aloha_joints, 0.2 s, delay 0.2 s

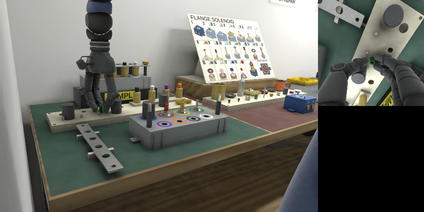R joints 109 2 -113 87 -69 20 153, 766 162 48, 0 0 -100, 93 38 0, 13, tips 0 -19 177, 15 17 178, -15 17 178. Torso joints 604. Base. Camera 55 386 268, 81 -51 -28, -52 -85 4
[1.911, 0.037, -1.966, 1.526, -1.210, 0.347, 2.669, 0.09, 0.000, -0.019, 0.177, 0.015, 0.017, 0.178, -0.015, 0.017, 0.178, 0.604, 0.000, 0.000, 0.000]

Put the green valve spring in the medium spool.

[1.911, 0.037, -1.968, 1.529, -1.206, 0.345, 2.672, 0.08, 0.000, -0.016, 0.177, 0.015, 0.015, 0.178, -0.015, 0.015, 0.178, 0.604, 0.000, 0.000, 0.000]
